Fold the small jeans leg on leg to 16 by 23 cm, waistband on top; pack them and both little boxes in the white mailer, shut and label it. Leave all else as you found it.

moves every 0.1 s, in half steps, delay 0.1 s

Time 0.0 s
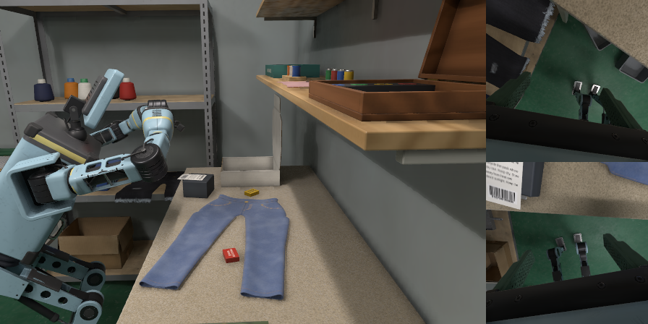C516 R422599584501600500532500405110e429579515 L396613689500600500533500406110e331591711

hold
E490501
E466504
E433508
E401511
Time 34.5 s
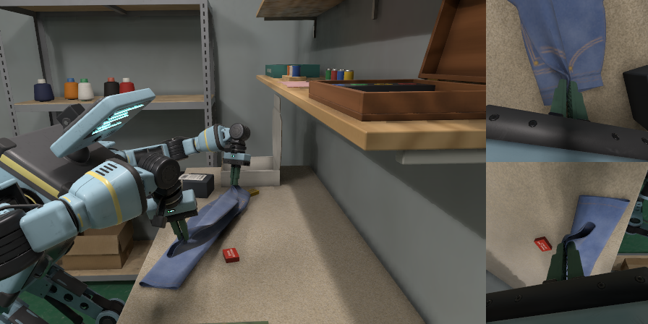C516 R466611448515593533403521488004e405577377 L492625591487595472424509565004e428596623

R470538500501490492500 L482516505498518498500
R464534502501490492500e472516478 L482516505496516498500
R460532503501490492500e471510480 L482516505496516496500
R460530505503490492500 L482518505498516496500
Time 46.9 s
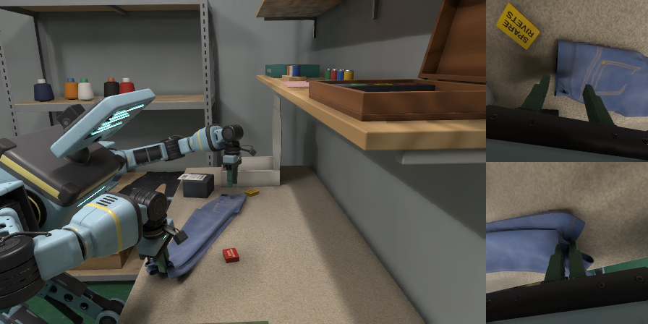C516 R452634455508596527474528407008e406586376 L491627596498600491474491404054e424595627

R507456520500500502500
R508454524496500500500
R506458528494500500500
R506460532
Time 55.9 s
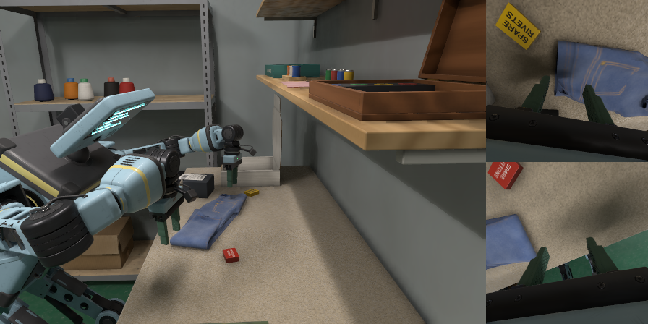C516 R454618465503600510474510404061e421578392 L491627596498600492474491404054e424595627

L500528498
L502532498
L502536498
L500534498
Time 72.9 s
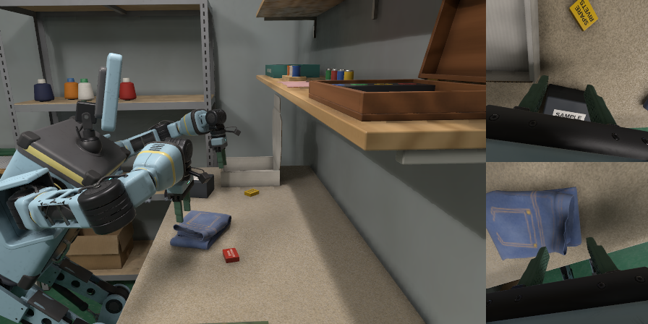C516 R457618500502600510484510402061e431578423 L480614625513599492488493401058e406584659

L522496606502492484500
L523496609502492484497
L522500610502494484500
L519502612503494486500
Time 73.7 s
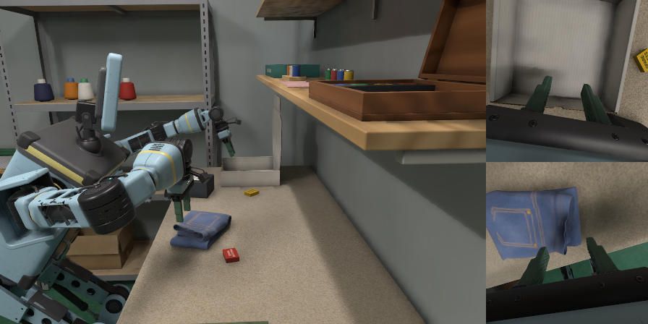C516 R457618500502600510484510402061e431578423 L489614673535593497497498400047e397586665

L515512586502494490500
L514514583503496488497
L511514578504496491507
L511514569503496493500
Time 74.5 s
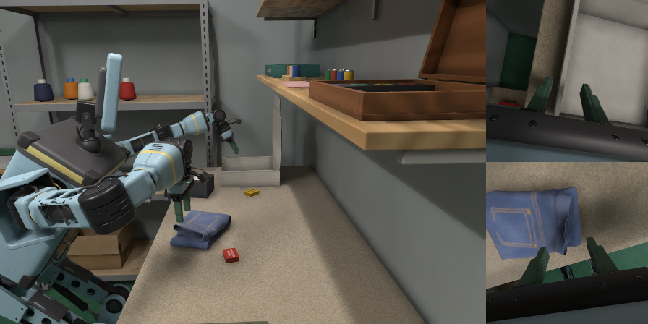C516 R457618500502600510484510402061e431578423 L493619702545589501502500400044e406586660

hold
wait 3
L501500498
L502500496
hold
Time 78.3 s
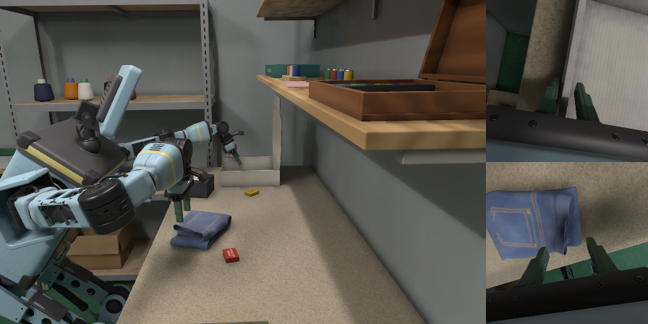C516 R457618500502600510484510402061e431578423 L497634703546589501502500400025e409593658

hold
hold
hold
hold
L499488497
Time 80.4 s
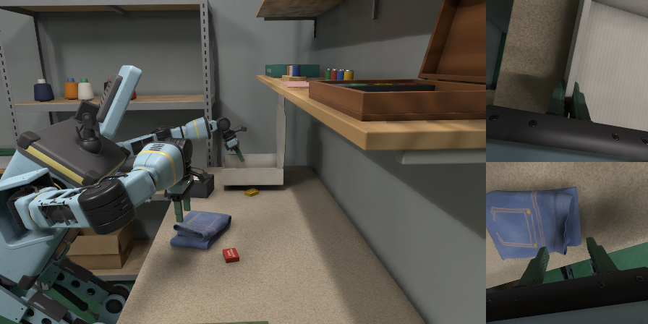C516 R457618500502600510484510402061e431578423 L501626687546589501502500400009e405590661

L517498446
L518498445
L519498443
L520498441
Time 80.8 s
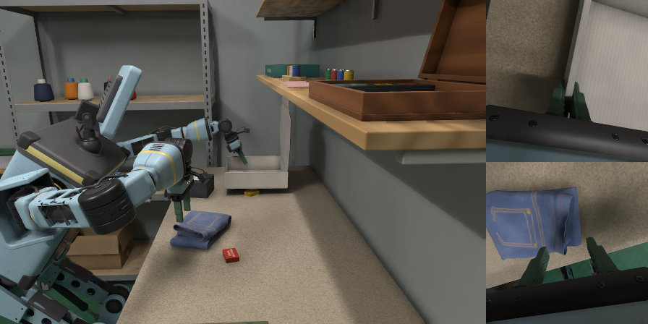C516 R457618500502600510484510402061e431578423 L505626675546589501502500400009e405591661

L520498439
L521498437e511492490
L520498435
L518498434
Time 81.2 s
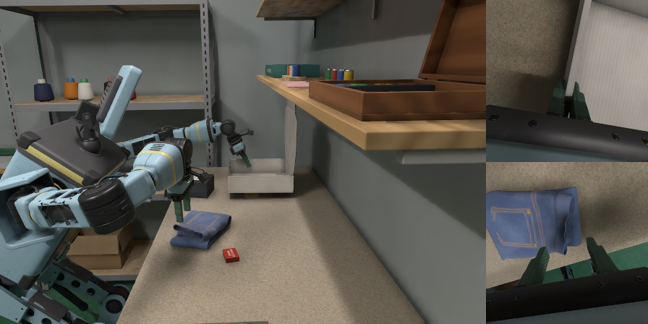C516 R457618500502600510484510402061e431578423 L510626662546589502502501400009e408590658

L518498429
L517498427
L514500423
L512500424
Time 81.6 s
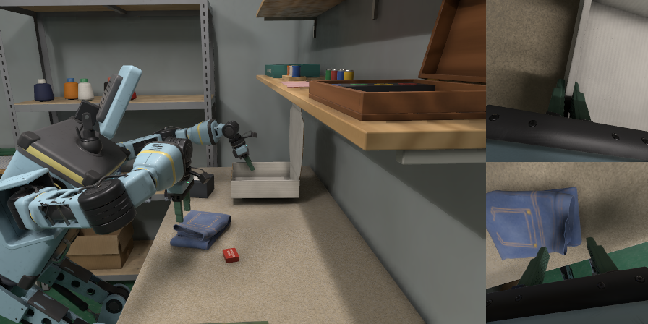C516 R457618500502600510484510402061e431578423 L514626646546589502502501400009e413590655

L511498422e521494481
L511498420e523490477
L511498422e527492475
L509500421e527494473
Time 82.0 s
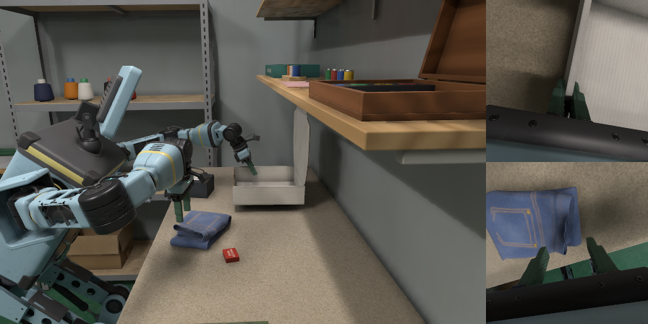C516 R457617500502600510484510402061e431578423 L516626628546589502502500400009e417589650

L506502422e525498474
L504500421e526496472
L501500424e523494473
L499498423
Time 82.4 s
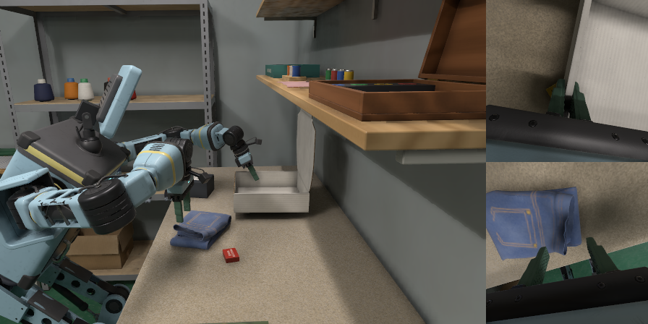C516 R457618500502600510484510402061e431578423 L517626611546589502502501400009e423588644

L500500426
L499502428
L500502432
L501502433
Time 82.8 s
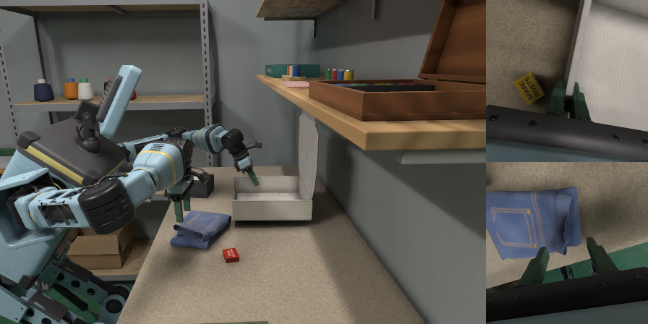C516 R457618500502600510484510402061e431578423 L517627595546589502502500400009e428587637

L501502433e520494465
L501504435e521494463
L502504437e518498464
L502508442e518502464
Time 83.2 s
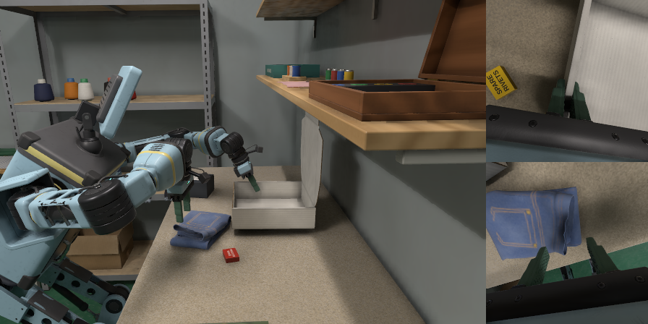C516 R457618500502600510484510402061e431578423 L518628580546589501502500400009e432586629

L502510446e515500467
L501514452e513506471
L501520459e511510476
L499532467
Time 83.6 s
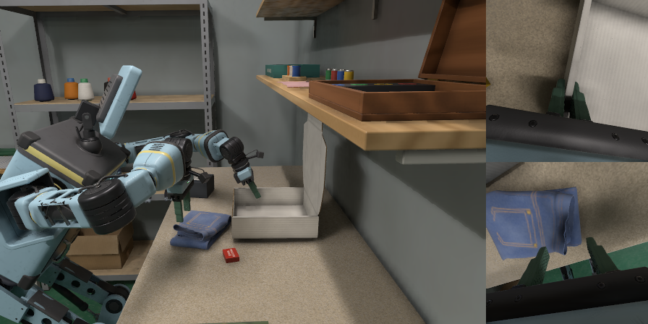C516 R457618500502600510484510402061e431578423 L518630569546589501502500400009e436587621

L500520480
L501506494
hold
hold
E497501
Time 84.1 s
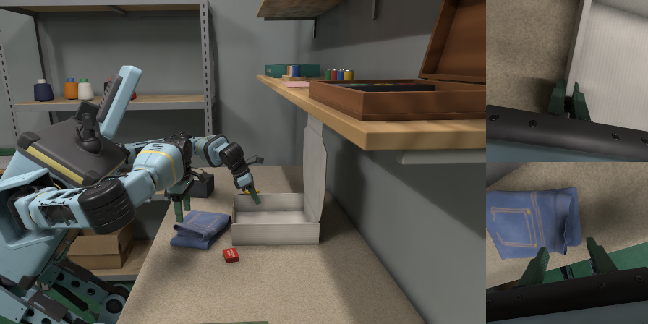C516 R457618500502600510484510402061e431578423 L518634565547588501502500400009e437589618

E481503
E453506
E428509
E420511
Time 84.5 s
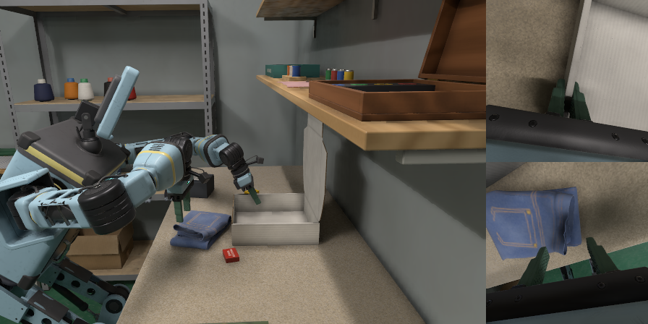C516 R457618500502600510484510402061e431578423 L518634565547588501502500400009e437589618

E436509
hold
hold
hold
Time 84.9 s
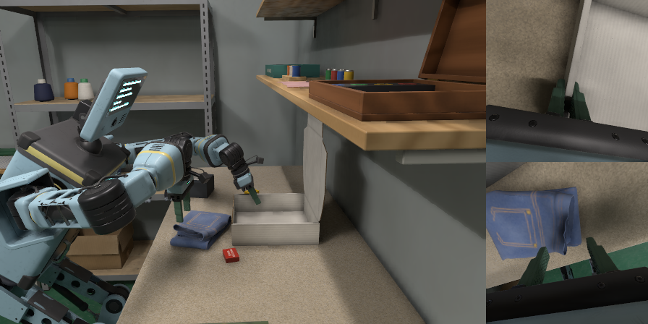C516 R457618500502600510484510402061e431578423 L518634565547588501502500400009e437589618

hold
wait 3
L500500500500500502515
L500500500500500502509
hold
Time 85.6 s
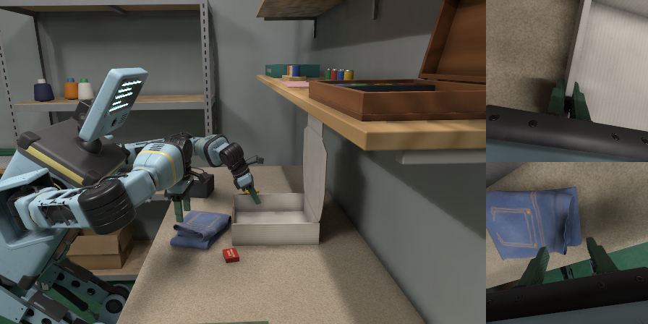C516 R457618500502600510484510402061e431578423 L518634565546589501502500400016e437589618

hold
L498496500500500500516
L498492500
L496476500500500500520
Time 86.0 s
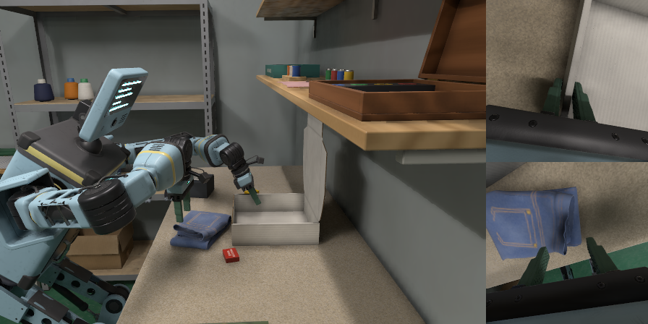C516 R457618500502600510484510402061e431578423 L518634565546589501502500400018e437589618

L490454500
L480438499
L470436499
L474452501
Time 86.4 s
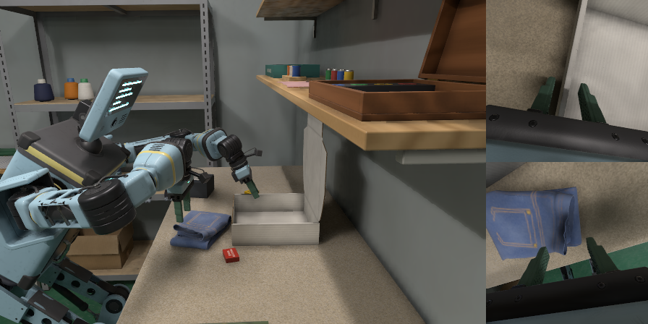C516 R457618500502600510484510402061e431578423 L515625565546589501502500400038e436585619

L488478502
L498498500500500500505
hold
hold
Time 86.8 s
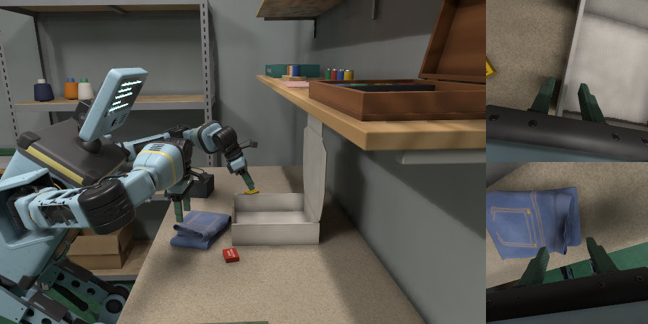C516 R457618500502600510484510402061e431578423 L512619565546589501502500400040e435582621

L500500500502500500497
hold
L500500500500500500500
L500500500
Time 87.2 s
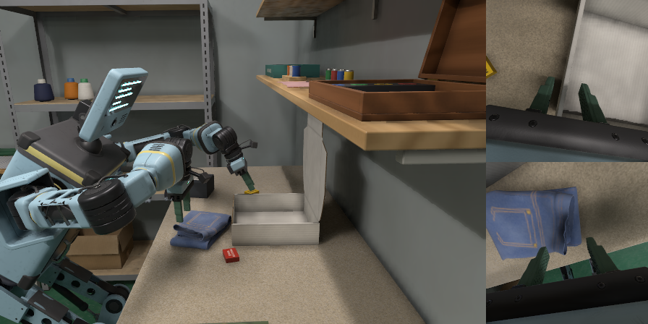C516 R457618500502600510484510402061e431578423 L512619565546589501502500400040e435582620

hold
R502506498502502496495 L480496489496504504500e496492508
R506514494504506488500 L447490472490512510500e489490522
R508522492507510482489 L419488459486520514505e487496532
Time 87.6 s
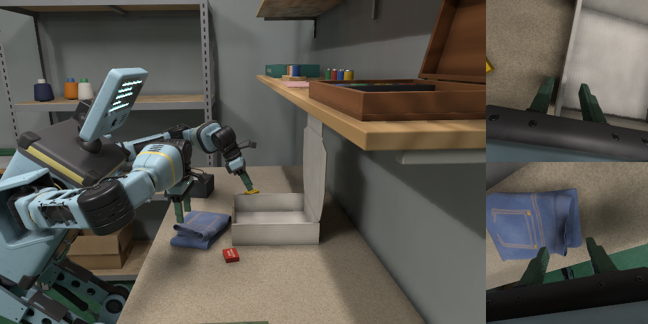C516 R458619499504599511483511402055e431578423 L509618563544590498500498400040e435581621

R510526492507512480500 L404492453481524517500
R510524492507512480495 L400504449481524521497
R510522492507510480500 L404522447485522522500
R508520492507508482497 L412538449487520520500
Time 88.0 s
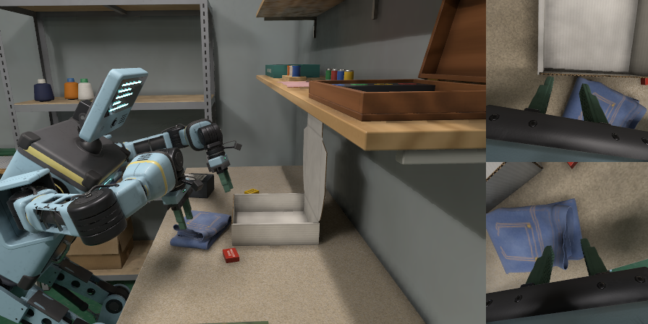C516 R460624498520597514477519405044e428581417 L488618553530593480484484403042e432582628

R508518494506508486500 L423552455489520518500e500532510
R506512496504506490500 L447546468492514512500e500524506
L476522485
hold
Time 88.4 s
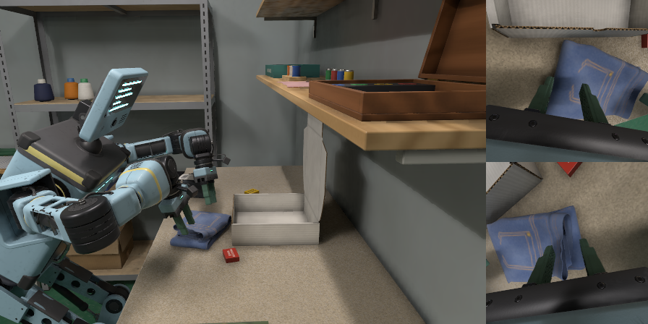C516 R462627496530594517475525407041e426584413 L474627545518594471475476406042e432588629

hold
hold
R500506500 L500508500
R500514500502500498500 L500516498498500502500
R500518500504500498500 L500522498
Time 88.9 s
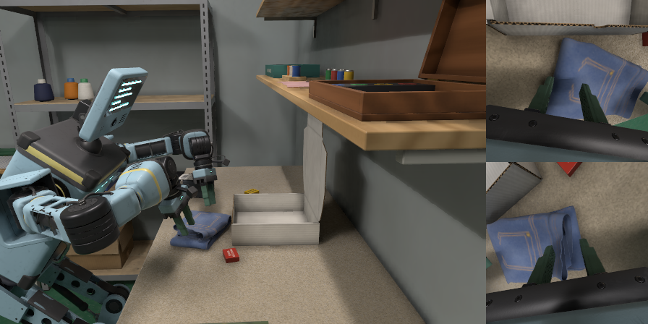C516 R462628496530594517475525407041e426584413 L474628545518594470475475406042e432589629

R500518500504500500500 L500522500498500500500
R500520502504500500500 L498524500
R500524502504500498503 L498526498498500500500
R500526500 L500526496
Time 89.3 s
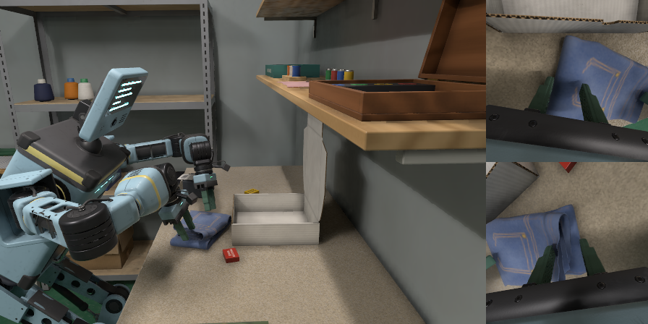C516 R462632497531593520475528407041e425587412 L474633544517593469475474407042e432592630

R500524500502500500495 L500526498498500502500
R500524502502500500500 L500524498
R500522502 L500524498498500500500
R500520502502500500500 L498522498
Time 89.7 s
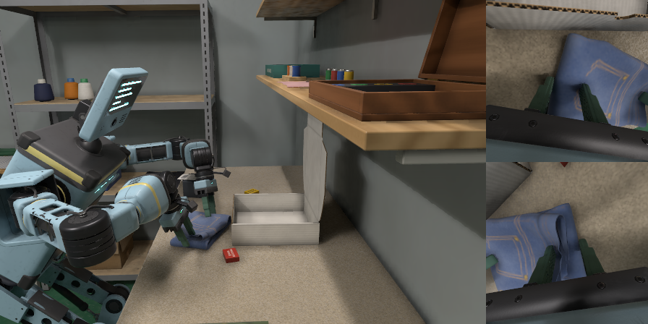C516 R462638497531593521475530408039e425590411 L474639544517593468475472407042e432596630

R500520502502500500497 L500518500498500500497
R500514500500500500509 L500512498
L500508498
hold
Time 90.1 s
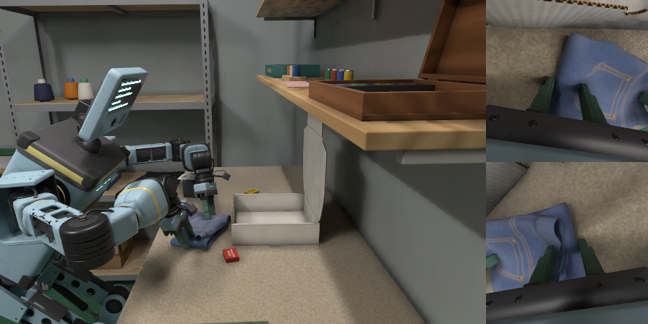C516 R462640497532592523475531408038e424592411 L474641544517593466475471408040e432598631

hold
hold
L500506500502500500504
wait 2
L500506498500500502497
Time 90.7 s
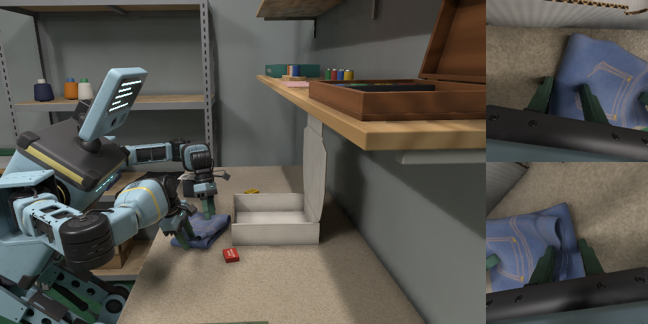C516 R462640497532592523475531408038e424592410 L473641544517593467475472407044e432598631

hold
hold
hold
hold
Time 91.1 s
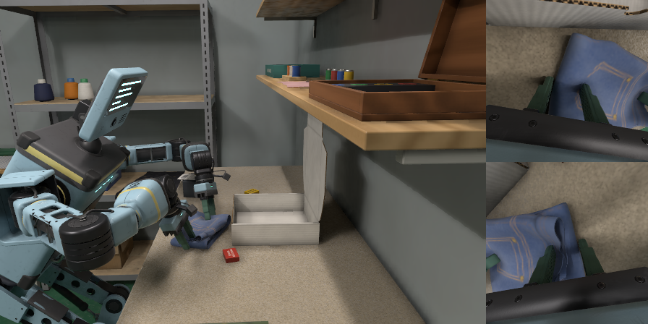C516 R462640497532592523475531408038e424592410 L474641544517593467475471407044e432598631

R500508502502500500495e498496498 L500506496496502502490
R502506504506500500489 L500504494494500502490
R502508504506500500500 L500506496494500502500
R502508504506500500492 L498506494492500504490
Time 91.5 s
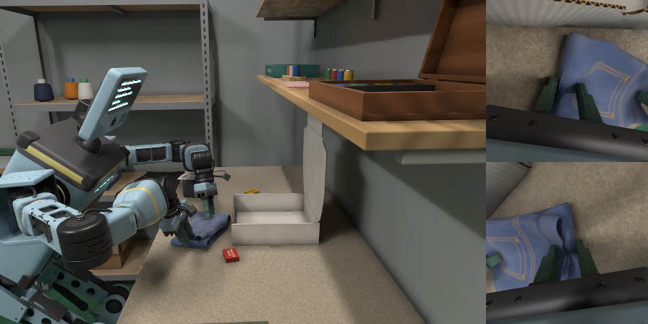C516 R462640498533591526476535410029e424592410 L473641543516592463475468409032e432598631

R502506506506500500500 L498504492492500504490
R500508506506500500491 L498506492492500504493
R500508508508500498500 L498504492492500504500
R500510508508500498490 L498504492492500502492
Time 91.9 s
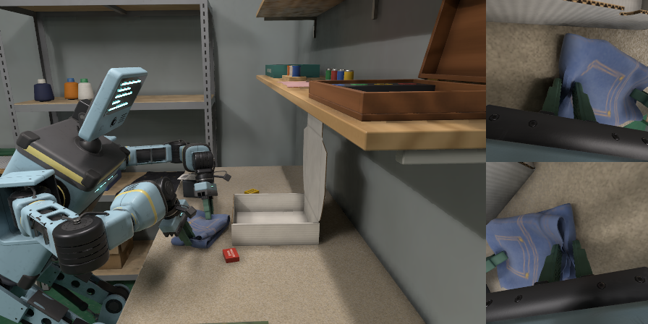C516 R462639498535589531476540412019e422593408 L473641542514589458476462411019e431600633

R500510508506500500490 L498506492492500502500
R500514504504500502500 L500510494494500504493
R500514504 Le500500502
R500514504502498502493 L500510496498500502494
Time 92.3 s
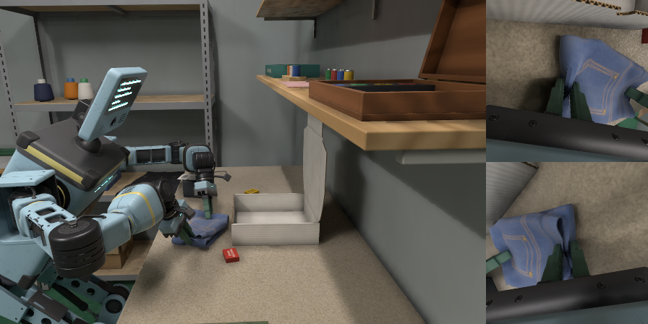C516 R462639499536586535476544414014e421594407 L473640541513587453477457413012e430602634

L500510498500500500494
R500514502500500504494 L502510498500500500495
R500514502498500504494
R500514504498500502494
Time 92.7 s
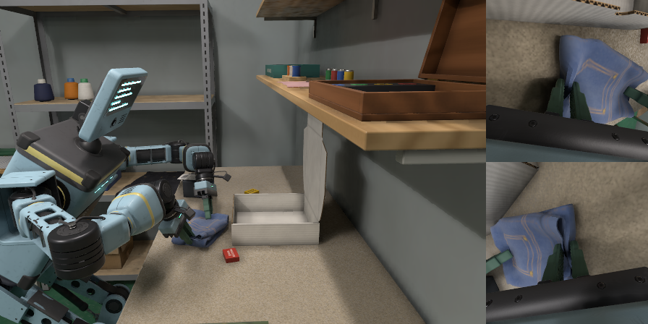C516 R462639499536586535476545414013e420594406 L473640541513587452476456413011e430601634

hold
R500514502
hold
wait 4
R498504504498498504500 L498500498502500502500
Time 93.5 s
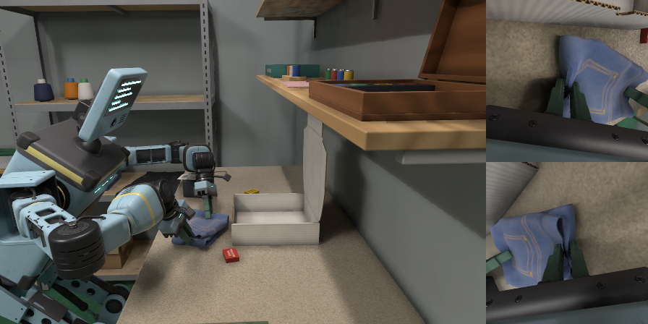C516 R462639499537586535476545414013e421594407 L473640541513587452476456413011e430601634

R498492504498496504500 L496488498504498502500
R498482504498496502500 L496480498
R496476504498498502500 L494474500502498500500
R496470504496498502500 L494470502502496498500
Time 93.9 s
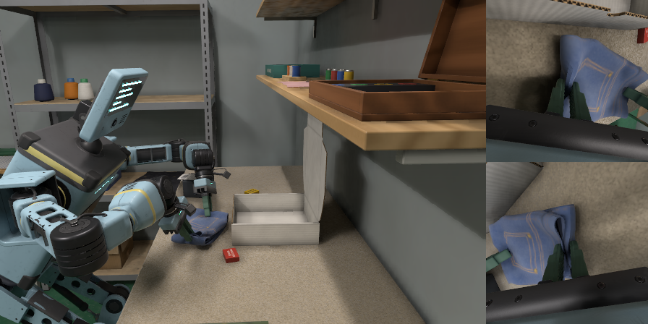C516 R462636500535587534477543413012e421593407 L472637541513588454477457412010e430599634

R498468504496496500500 L496468504502496498500
R498466504496496500500 L496466504502496500500
R498464504496496502500e506474510 L496464506504496500500
R500462504496494502500e504470508 L498462508506496498500
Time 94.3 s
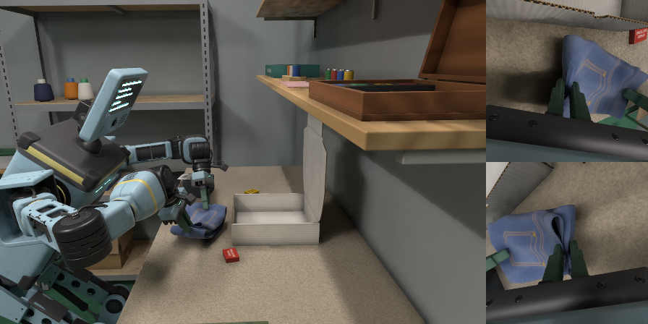C516 R461629501533589533479540411012e423589409 L471630541515588456480459411010e430596634

R502462506496494500500 L496462508506494498500
R504464506496494500500 L496464508504494500500
R504464506494494500500 L498464508504494500500
R504466506494494502500 L498466508506494498500
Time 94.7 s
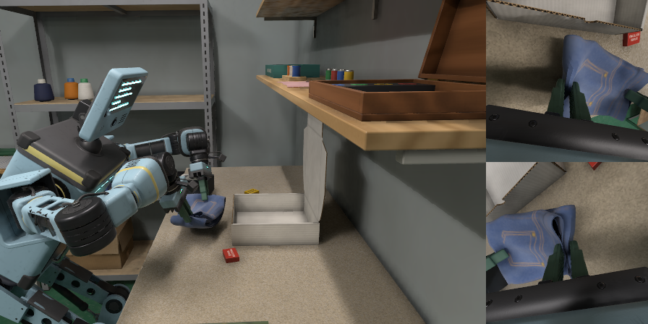C516 R462620502531590531483538409012e424584411 L470621543517590460483462409010e430590633

R506468506496494500500 L496468510506494500500
R508470506496494500500 L498470510504494500500e496476502
R508472506496494500500 L498472508504494500500e496472500
R506474506496496502500 L498474508504496498500
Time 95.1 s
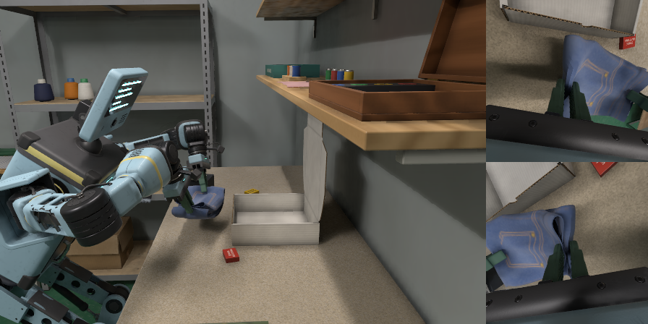C516 R463614504529591530487534407012e426580415 L469614545519591463487465407010e430585633

R506476504496496500500 L498476508504496498500
R504486502 L498486506
hold
R500500500
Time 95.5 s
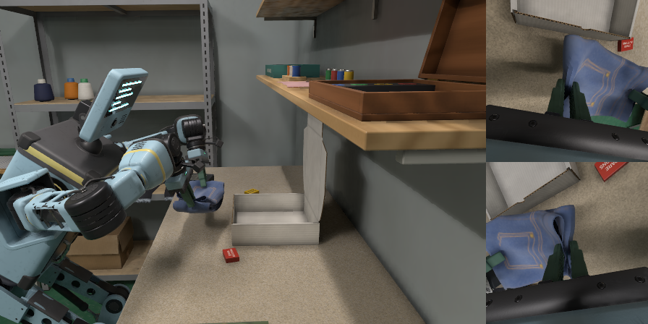C516 R464610505529592528489532406012e427578417 L469611546521592466489467406010e429581633

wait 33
R502498500 L502498502
R518492503498498500500 L514492506502498500500
R534486507496496502500 L526486509504494500500
R540486511496494502500 L532484511506494500500
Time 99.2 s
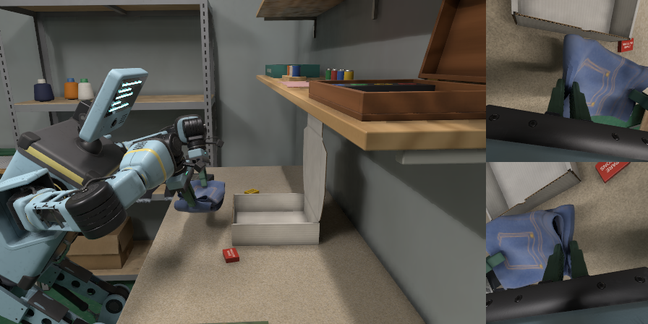C516 R466609505528592528489532406012e428578418 L470610546521592466489468406010e430581633

R542486509494492500500e513486526 L534486511506494500500
R546486510494492498500 L538486511506492498500
R548486510496494498500 L540486509506492498500
R552492510494494500500 L542490511506494500500
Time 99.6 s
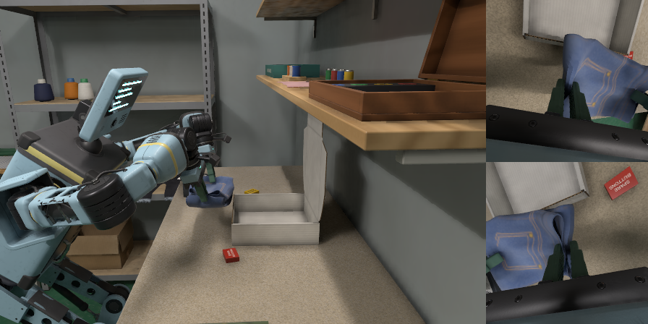C516 R475606507526593526494529404012e432575425 L478607549523593471494471404010e431579629

R556494508494494500500 L546494512506494500500
R558498508494496500500 L550498512504494498500
R560500508494496498500 L554498510504496498500
R564500506 L558500508506496498500
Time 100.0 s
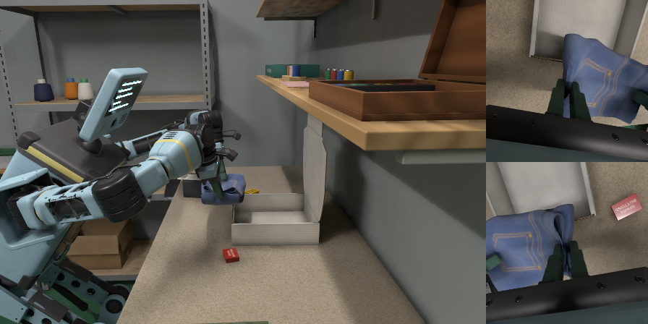C516 R487605509525594524498525403012e436575433 L488605551524594475498475403010e433578624

R566498504496498498500 L560500506506496498500e515488456
R566498504494498498500 L562498504506496498500e511488456
R566498504494496498500 L564496504506496498500e512488448
R564500504494496498500 L562500504506496498500
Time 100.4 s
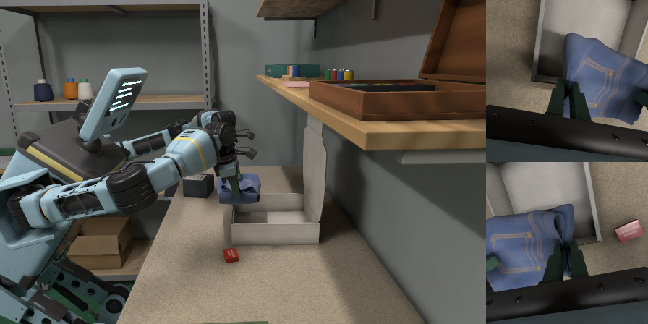C516 R502604511524595521500521402012e439575444 L501605552524595479500478402010e436576615

R564502502494498500500 L560500504506496498500
R562504502494498498500 L560502502506498498500
R560510502492500498500 L560508502506500498500
R552518500492500498500 L552518502508500498500
